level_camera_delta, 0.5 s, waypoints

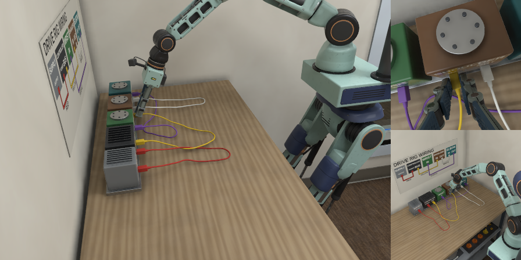R -232 591 1160, -40 91 -9, -19 1 98, 18. Base. Camera 649, -2 51 86, 100 3 0

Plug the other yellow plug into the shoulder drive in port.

R508481501500500500510 B500500500
